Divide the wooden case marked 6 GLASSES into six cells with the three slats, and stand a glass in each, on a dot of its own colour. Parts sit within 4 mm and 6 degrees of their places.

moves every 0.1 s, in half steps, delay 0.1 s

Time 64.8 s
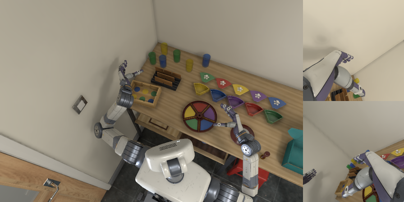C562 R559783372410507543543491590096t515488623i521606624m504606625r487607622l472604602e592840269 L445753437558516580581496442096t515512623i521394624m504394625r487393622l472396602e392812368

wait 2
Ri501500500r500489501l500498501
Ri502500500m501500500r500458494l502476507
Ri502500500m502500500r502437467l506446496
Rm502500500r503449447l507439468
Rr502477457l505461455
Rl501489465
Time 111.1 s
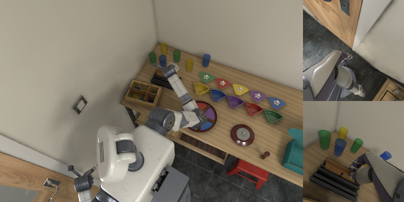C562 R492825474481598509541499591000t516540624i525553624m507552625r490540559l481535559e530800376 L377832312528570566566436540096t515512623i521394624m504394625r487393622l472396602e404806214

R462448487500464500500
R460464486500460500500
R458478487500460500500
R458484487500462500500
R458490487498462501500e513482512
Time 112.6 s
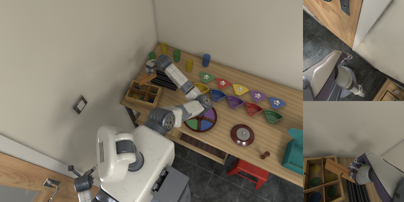C562 R461809463483598489446500584000t516540624i525553624m507552625r490540559l481535559e537786390 L377832312528570566566436540096t515512623i521394624m504394625r487393622l472396602e404806214

R457494485500460500500
R458498487500462500500
R458500487500462500500
R457504485500462500500
R457508485500462500500
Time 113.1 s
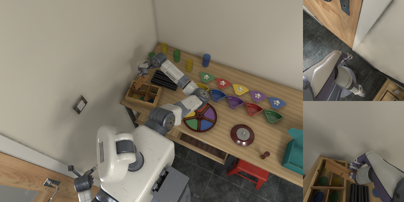C562 R450809459487598484420500561000t516540624i525553624m507552625r490540559l481535559e534781398 L377832312528570566566436540096t515512623i521394624m504394625r487393622l472396602e404806214

R462520485498466501500
R467528487498470501500
R477536492500478500500
R488536496501488502500
R495524498
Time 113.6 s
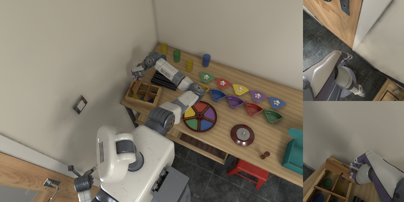C562 R442814456493598481407500536000t516540624i525553624m507552625r490540559l481535559e528780405 L377832312528570566566436540096t515512623i521394624m504394625r487393622l472396602e404806214

hold
hold
hold
R500502500
R500504500501500504500
R502504499505500507500
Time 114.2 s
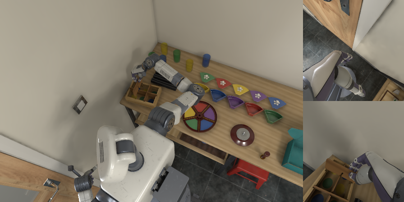C562 R441817455492598481406499534000t516540624i525553624m507552625r490540559l481535559e528781404 L377832312528570566566436540096t515512623i521394624m504394625r487393622l472396602e404806214

R502504499505500507500
R502506499505500507500
R500508500503500507500
R501512497503500507500
R500512500
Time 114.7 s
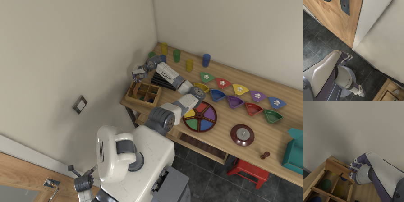C562 R441819455486598484406492534000t516540624i525553624m507552625r490540559l481535559e528784401 L377832312528570566566436540096t515512623i521394624m504394625r487393622l472396602e404806214

R500512500
R500512500
R499514498
R500514500
R500512500
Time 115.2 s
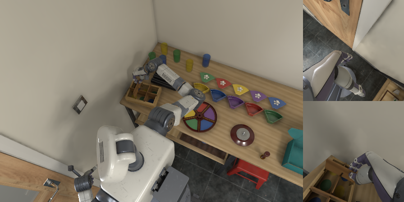C562 R441822455484598485406490534000t516540624i525553624m507552625r490540559l481535559e528786399 L377832312528570566566436540096t515512623i521394624m504394625r487393622l472396602e404806214

R500510500
R500510500
R500512500
R500514500
R500514500
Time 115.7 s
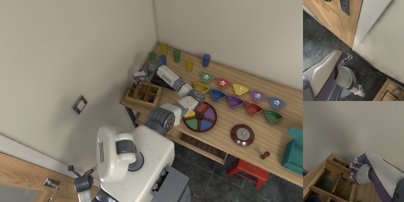C562 R441825455484598485406490534000t516540624i525553624m507552625r490540559l481535559e528787398 L377832312528570566566436540096t515512623i521394624m504394625r487393622l472396602e404806214

R500512500
R500510500
R500512500
R500512500
R500512500
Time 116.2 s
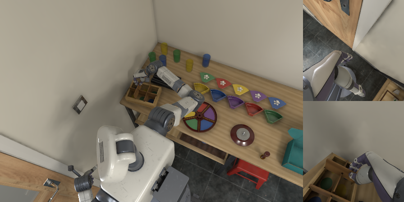C562 R441828455484598485406490534000t516540624i525553624m507552625r490540559l481535559e527788398 L377832312528570566566436540096t515512623i521394624m504394625r487393622l472396602e404806214

R500512500
R500512500
R500512500
R500512500
R500512500
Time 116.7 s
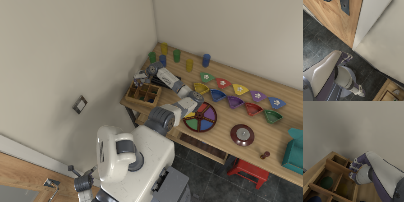C562 R441831455484598485406490534000t516540624i525553624m507552625r490540559l481535559e527789397 L377832312528570566566436540096t515512623i521394624m504394625r487393622l472396602e404806214

R500512500
R500512500
R500512500
R500512500
R500512500
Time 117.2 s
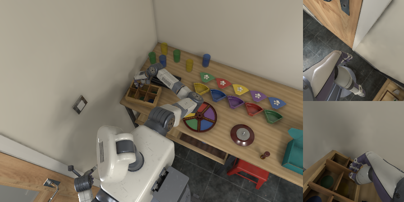C562 R441834455484598485406490534000t516540624i525553624m507552625r490540559l481535559e526790396 L377832312528570566566436540096t515512623i521394624m504394625r487393622l472396602e404806214

R500512500
R500512500
R500510500
R500506500
hold
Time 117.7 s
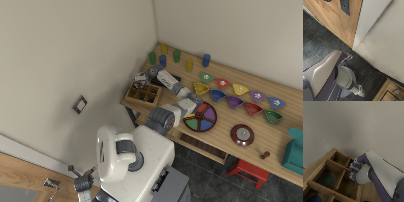C562 R441837455484598485406490534000t516540624i525553624m507552625r490540559l481535559e525791396 L377832312528570566566436540096t515512623i521394624m504394625r487393622l472396602e404806214

hold
Rt502520492i497492497m499489495l500499501
Rt500505498i499498499m500497499l500500501
Rt500498500i500501500m500501500l500501500
Rt500497500i501503500m499503500l500501499
Rt500494500i501507500m500508500r500500501
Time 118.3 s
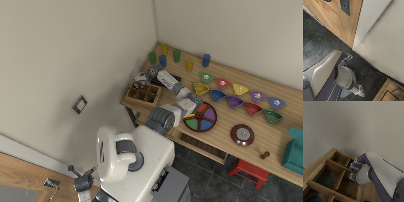C562 R441838455484598485406490534001t516538624i524554625m508553626r490540559l480535560e525791396 L377832312528570566566436540096t515512623i521394624m504394625r487393622l472396602e404806214

Rt500493500i500508500m500510499r500500502l500501500
Rt500496500i499505500m499506499r500498503l500503501
Ri499502501m499502500r500498503l499503501
R500498500r500500502l500501500
R500488500r500500502l500501500
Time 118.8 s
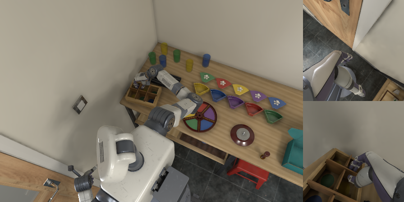C562 R441838455484598485406490534016t516531624i524562625m506563625r490539562l479538560e525791396 L377832312528570566566436540096t515512623i521394624m504394625r487393622l472396602e404806214

R500476500t499500500
R501462502r500500502
R501458502
R500464500
R499476498r500501501
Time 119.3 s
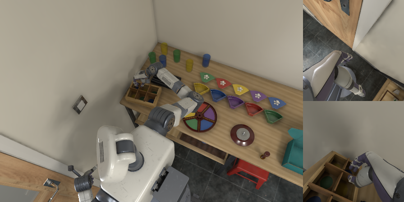C562 R441831456484598485406490534016t515531624i524562626m506562625r490539564l479539560e527789397 L377832312528570566566436540096t515512623i521394624m504394625r487393622l472396602e404806214

R500486500
Rr500501501
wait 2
Ri499501500
Rt500494502i499509502m499495496
Rt500479503i499524503m499483481
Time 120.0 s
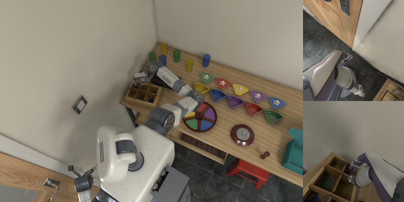C562 R441828455484598485406490534016t515531624i524562626m506562625r491540566l479539560e527788398 L377832312528570566566436540096t515512623i521394624m504394625r487393622l472396602e404806214

Rt501469501i496533500m499481464
Rt501466498i493533496m501488460
Rt500475496i493521495m501498470
hold
Ri498503499m500501494
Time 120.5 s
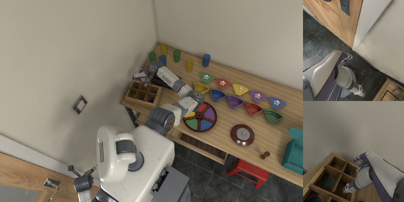C562 R441828455484598485406490534064t515494625i517603625m506543580r491540566l479539560e527788398 L377832312528570566566436540096t515512623i521394624m504394625r487393622l472396602e404806214

hold
Rt500499500
hold
R503500503500502500500t500514502i499493502
R518498508498508501500t500514502i500489502
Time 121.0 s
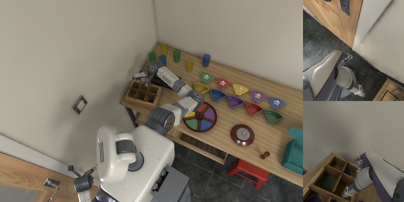C562 R441828455484598485406490534072t515488623i515606624m506544574r491540566l479539560e527788398 L377832312528570566566436540096t515512623i521394624m504394625r487393622l472396602e404806214

R538498515494516500500t500513500i500489501
R561498523490524502500t500508500i500488500
R579496531486530503500t500503500i500496500
R590496537485534506500t500502500
R593496538485536506500t500505500i500495500
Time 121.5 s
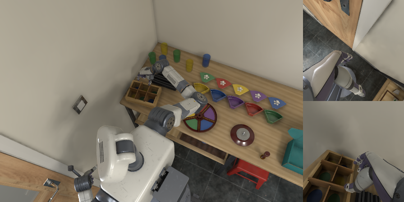C562 R452827460480596482413492549047t515505625i515589626m506544574r491540566l479539560e532787394 L377832312528570566566436540096t515512623i521394624m504394625r487393622l472396602e404806214

R595496537486538508500t501516499i501483500m500500497r499500498l500501498
R595494537488538507500t500499500i500501500m500500499r500500499l500500499
R594496535488536507500t500496500i500504500m500500501r500500501l500500501e524494480
R593496538489536509500l500500501e521492483
R595496537489536511500m500500501
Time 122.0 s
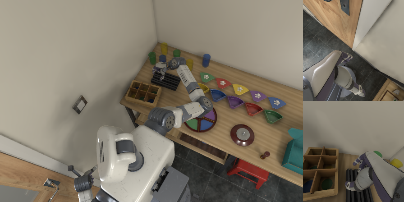C562 R476825469467592479434494575041t515509625i515586626m506544573r490540565l479539559e538787387 L377832312528570566566436540096t515512623i521394624m504394625r487393622l472396602e404806214

R594496535489538511500
R594496535489538511500
R594496535492536512500
R596494535493536514500
R596496535493536514500
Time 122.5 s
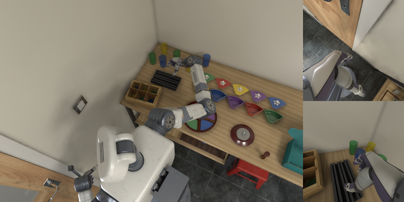C562 R499824479451586484462496593044t515507625i515587626m506544574r490540566l479539559e541786384 L377832312528570566566436540096t515512623i521394624m504394625r487393622l472396602e404806214

R596496535494538513500
R594496535495538515500
R593496534497536514500
R591496534497536514500
R591496532499536513500
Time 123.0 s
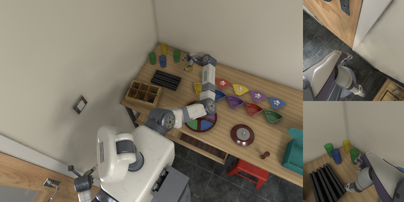C562 R523823488437578498494498600044t515507625i515587626m506544574r490540566l479539559e541785385 L377832312528570566566436540096t515512623i521394624m504394625r487393622l472396602e404806214

R581498530499532513500
R563498522499524509500
R540498514500516506500
R520498507501508502500
R505500502
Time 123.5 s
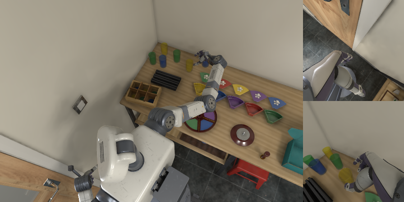C562 R542822495430570514519500598044t515507625i515587626m506544574r490540566l479539559e541782389 L377832312528570566566436540096t515512623i521394624m504394625r487393622l472396602e404806214

hold
hold
R488512503
R476524505
R465536505
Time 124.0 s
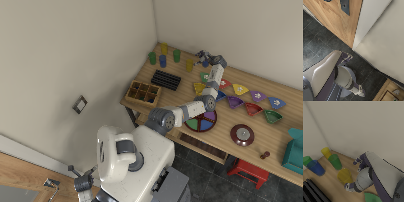C562 R540823496431571514520500598044t515507625i515587626m506544574r490540566l479539559e541782390 L377832312528570566566436540096t515512623i521394624m504394625r487393622l472396602e404806214

R462538507
R464536506
R473528507
R484518502
hold
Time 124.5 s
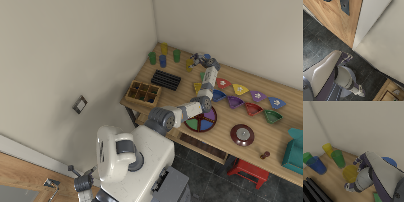C562 R532831497431571514520500598044t515507625i515587626m506544574r490540566l479539559e536787390 L377832312528570566566436540096t515512623i521394624m504394625r487393622l472396602e404806214

R500500500
hold
Rt500505500i500496500
Rt500511500i500490500
Rt500511500
Rt500499500i500501500
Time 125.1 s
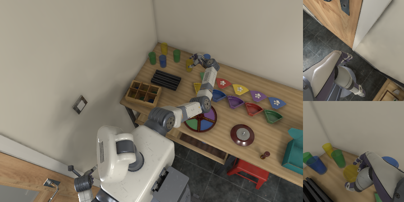C562 R532832497431571514520500598037t515511625i515583626m506544574r490540566l479539559e535787390 L377832312528570566566436540096t515512623i521394624m504394625r487393622l472396602e404806214

Rt500503499i500497499m500500499r500500499l500500499
Rt501509499i501491499m500500497r500500497l500500497
Rt501515498i501485498l501500497
Rm500500497r500500497
Rt501516498i501485498m500500497r500500497l501501498
Rm500500497l500500498
Rm500500497r500500497l500500498
R500496500m500500497r500500497l500500498
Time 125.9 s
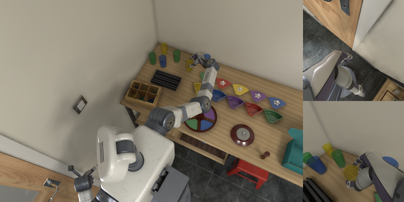C562 R532832497431571514520500598031t515516624i515579625m506544569r491540561l479540555e535787390 L377832312528570566566436540096t515512623i521394624m504394625r487393622l472396602e404806214

R497482499
R489464494500498500500m501500497r500501497l500501498e520494481
R465448482500494500500
R437444467500488500500m500500497l500501498
R418450457500484500500m500501498r499501499
